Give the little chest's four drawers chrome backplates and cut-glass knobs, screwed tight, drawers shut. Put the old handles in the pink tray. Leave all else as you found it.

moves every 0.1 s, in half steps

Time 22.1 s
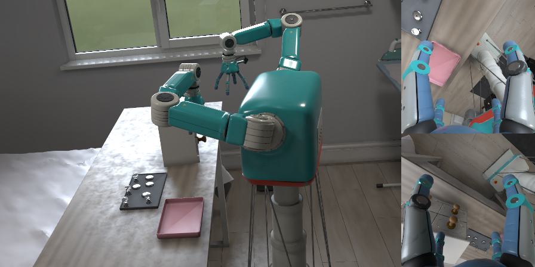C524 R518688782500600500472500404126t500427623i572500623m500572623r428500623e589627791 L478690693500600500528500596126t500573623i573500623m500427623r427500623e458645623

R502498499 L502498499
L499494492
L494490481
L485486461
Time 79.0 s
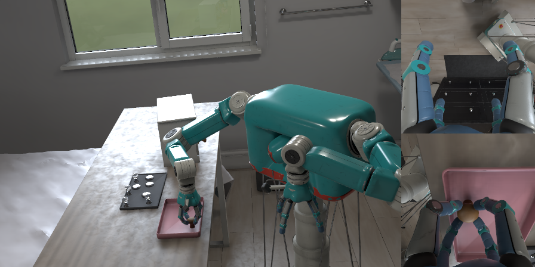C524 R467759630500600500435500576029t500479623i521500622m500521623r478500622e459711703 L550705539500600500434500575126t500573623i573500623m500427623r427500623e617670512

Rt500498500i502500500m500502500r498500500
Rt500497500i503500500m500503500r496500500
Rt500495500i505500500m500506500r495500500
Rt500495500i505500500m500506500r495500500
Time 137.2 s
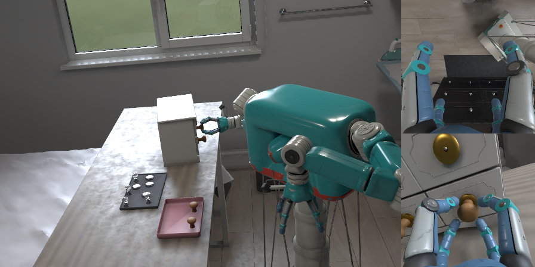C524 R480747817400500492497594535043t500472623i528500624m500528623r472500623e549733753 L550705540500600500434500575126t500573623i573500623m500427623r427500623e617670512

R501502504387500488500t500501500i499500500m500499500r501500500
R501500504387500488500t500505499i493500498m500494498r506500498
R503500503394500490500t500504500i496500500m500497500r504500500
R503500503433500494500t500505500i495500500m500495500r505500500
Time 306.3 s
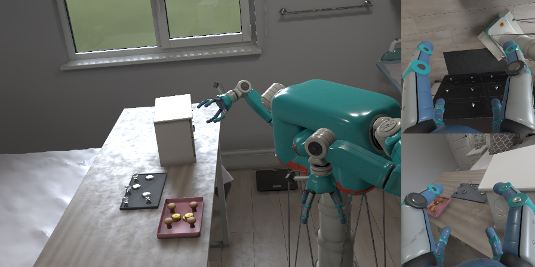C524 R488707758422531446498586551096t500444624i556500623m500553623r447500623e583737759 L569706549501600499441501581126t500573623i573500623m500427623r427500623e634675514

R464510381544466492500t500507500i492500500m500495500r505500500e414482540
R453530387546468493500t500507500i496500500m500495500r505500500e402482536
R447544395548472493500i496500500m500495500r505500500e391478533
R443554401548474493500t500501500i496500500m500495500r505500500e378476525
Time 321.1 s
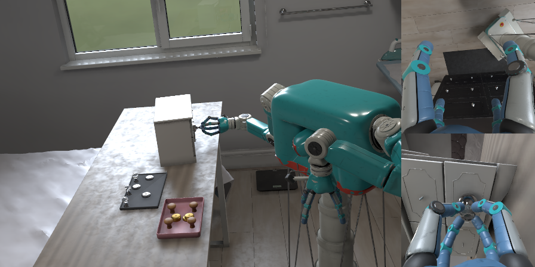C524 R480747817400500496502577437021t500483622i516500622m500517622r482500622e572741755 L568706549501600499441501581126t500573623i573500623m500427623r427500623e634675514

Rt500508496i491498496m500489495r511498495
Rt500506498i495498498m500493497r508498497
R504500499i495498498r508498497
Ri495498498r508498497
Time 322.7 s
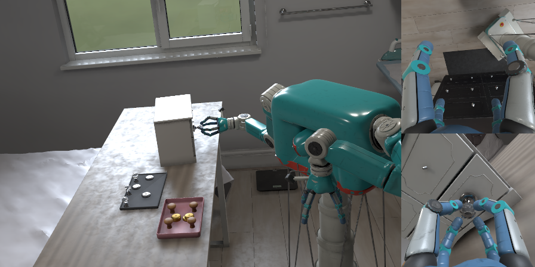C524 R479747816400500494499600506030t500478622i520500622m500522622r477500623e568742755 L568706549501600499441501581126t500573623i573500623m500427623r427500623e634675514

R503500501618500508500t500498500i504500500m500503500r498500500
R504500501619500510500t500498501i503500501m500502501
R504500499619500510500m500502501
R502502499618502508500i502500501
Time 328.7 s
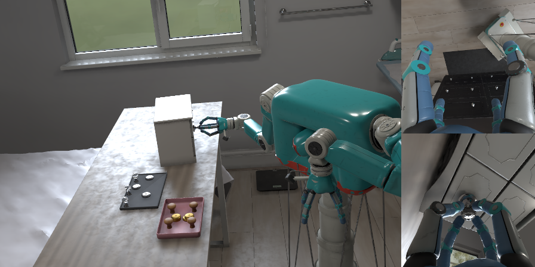C524 R479747816400500494499403526023t500483623i518500623m500518623r482500623e561744752 L568706549501600499441501581126t500573623i573500623m500427623r427500623e634675514

R502500499418500495500t500506497i490500495m500492496
R502500499389500494500t500507497m500491496r509500496
R502500499382500492500i490500496r510500496
R503500501382500492500t500508496i488500495m500489495r511500495
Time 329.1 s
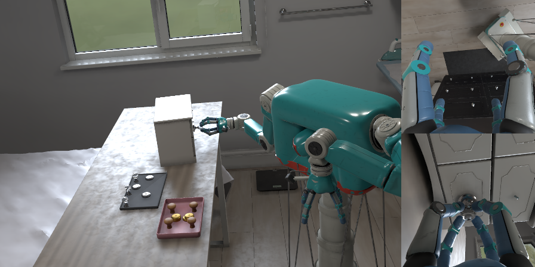C524 R479747816400500494496445583021t500483623i517500622m500518622r483500622e563744752 L569706549501600499441501581126t500573623i573500623m500427623r427500623e634675514

R503502501380498493500t500509495i487500493m500488494r512500494e480498504
R503502501380500493500
R502502499380500493500r512500494
R502502499380500493500i487500494m500489495
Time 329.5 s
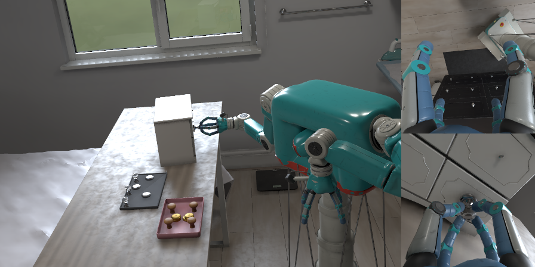C524 R479747816400500495495519598021t500483622i517500622m500517622r483500622e564744753 L568706549501600499441501581126t500573623i573500623m500427623r427500623e634675514

R502502499382498492500
R502502499382498492500
R502502499382500492500
R502504499380500493500
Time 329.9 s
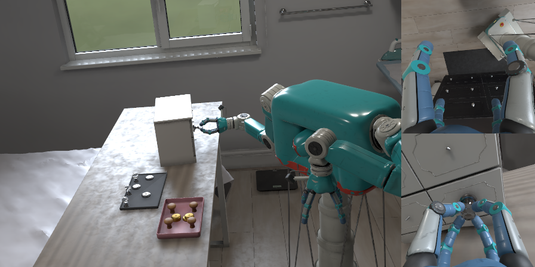C524 R479747816400500494497588547021t500483622i517500622m500517622r483500622e566743754 L569706549501600499441501581126t500573623i573500623m500427623r427500623e634675514

R502504499380500493500
R502504499382498492500
R502504499384498492500t500508497i488500495m500490496r511500495
R502504499416500494500t500504498i495500498m500495498r505500498
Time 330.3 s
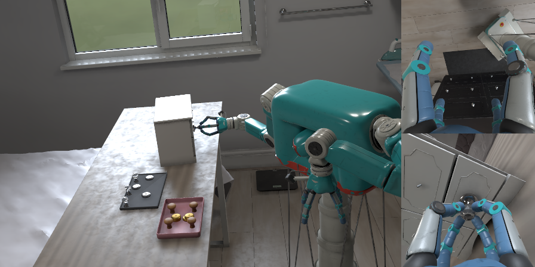C524 R479747816400499494502592462021t500483622i517500622m500517622r483500622e569742756 L569706549501600499441501581126t500573623i573500623m500427623r427500623e634675514

Rt500499500i501500500m500501500r499500500
R504502499528500503500t500498500i502500500m500502500r498500500
R506502500584500506500t500497500i503500500m500503500r497500500
R506502500612500508500t500497500i504500500m500504500r497500500
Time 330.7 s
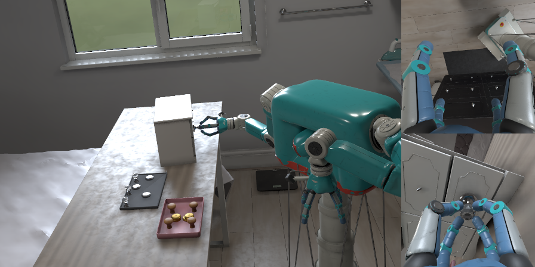C524 R479747816400499494502589455025t500481623i518500623m500519622r481500623e569742755 L569706549501600499441501581126t500573623i573500623m500427623r427500623e634675514

R506500498618500508500t500495500i505500500m500504500r495500500
R504500499618502508500i505500500m500504500
R502500499618502508500m500503501
R502500499618500508500
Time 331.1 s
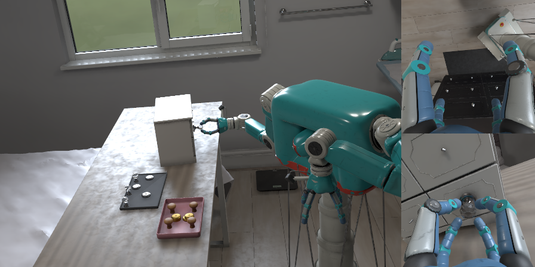C524 R479747816400500495497587549034t500476623i524500622m500523622r476500623e566743754 L568706549501600499441501581126t500573623i573500623m500427623r427500623e634675514

R504500501618500508500i501500501m500502501
R504500501619500510500t500499500
R503500501619502510500r499500500
R502500499618502508500
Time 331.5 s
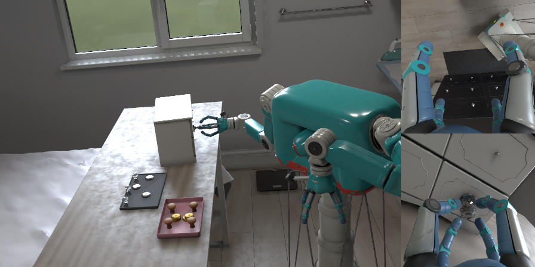C524 R479747817400499495494516598036t500475623i525500623m500525623r476500623e564744753 L569706549501600499441501581126t500573623i573500623m500427623r427500623e634675514

R504500499618500508500
R504500499618500508500
R502500499618502508500t500501501i498500500m500498500r500500501
R504500499618502508500t500501500i496500499m500497499r502500500
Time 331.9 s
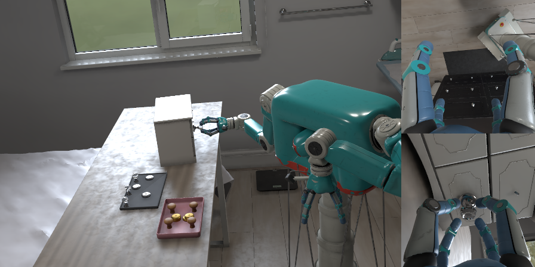C524 R479747816400500495496434575037t500475623i525500623m500525623r475500623e562744752 L569706549501600499441501581126t500573623i573500623m500427623r427500623e634675514

R504500501616500508500t500500501i498500500m500499500r500500501
R502502499582500507500t500505500i495500500m500495500r505500500
R500502500535500503500i495500500r505500500
Rt500506500i495500500r506500500
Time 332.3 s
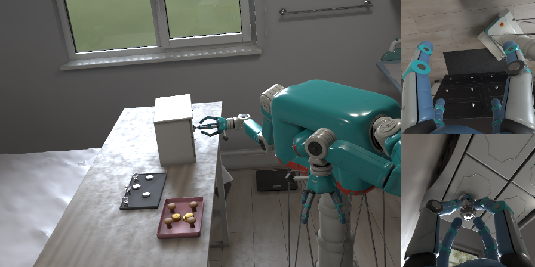C524 R479747816400499494499403525029t500479623i520500623m500521623r478500623e561744752 L568706549501600499441501581126t500573623i573500623m500427623r427500623e634675514

Rt500505500i496500500m500495500r506500500
Rt500503499i496500499m500497499r504500499
Rt500505497i491500496m500492496r508500496
R504500499497500499500t500505497i490500495m500491496r508500496
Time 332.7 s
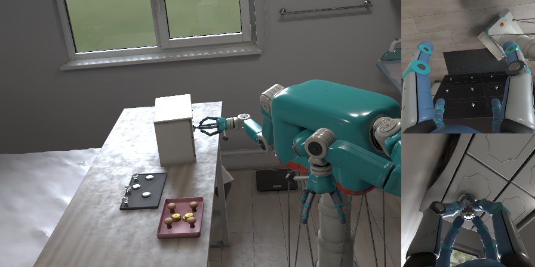C524 R479747816400499494499403525023t500482623i518500623m500518623r482500623e561744752 L568706549501600499441501581126t500573623i573500623m500427623r427500623e634675514

R502500499465500497500t500505497i490500495m500491496r508500496
R502500499418500495500t500505497i490500495m500491496r509500495
R502500499389500494500
R502502499382500492500t500506498i489500495m500491496e479496500
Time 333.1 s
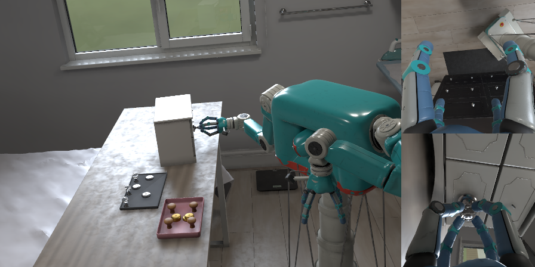C524 R479747816400499494497428569021t500483622i517500623m500517622r482500622e562744752 L569706549501600499441501581126t500573623i573500623m500427623r427500623e634675514

R504502499382498492500t500507497i488500494m500489495r511500495
R502502499380498493500i486500493m500488494r512500494
R502502499380500493500t500507496
R502502499382500492500
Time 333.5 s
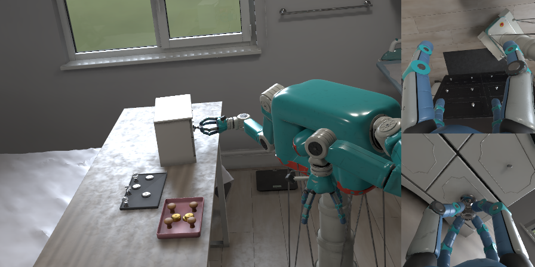C524 R479747816400499495495508599021t500483622i517500622m500517622r482500622e563744753 L569706549501600499441501581126t500573623i573500623m500427623r427500623e634675514

R502502499382498492500
R502502499380498493500r512500495
R502502499382500492500t500507497
R502502499382500492500
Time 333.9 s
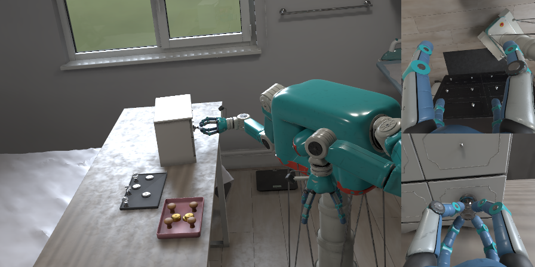C524 R478747816400499495497582556021t500483622i517500622m500517622r482500622e565743754 L569706549501600499441501581126t500573623i573500623m500427623r427500623e634675514

R502502499382498492500
R502502499380498493500
R502502499380500493500
R502502499382500492500t500507497i488500494m500490495r511500495
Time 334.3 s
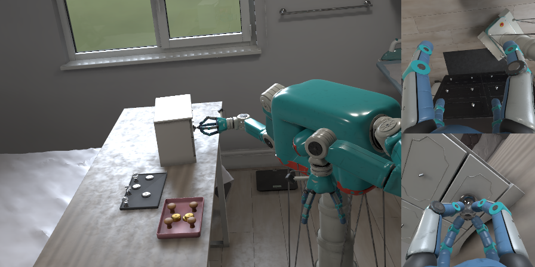C524 R478747816400499494500598482021t500483622i517500622m500517622r482500622e568742755 L569706549501600499441501581126t500573623i573500623m500427623r427500623e634675514

R502502499418500495500t500503499i495500498m500495498r505500498
Rt500499500i501500500m500501500r499500500
R504502501528500501500t500498500i502500500m500502500r498500500
R506502500582500505500t500497500i503500500m500503500r497500500
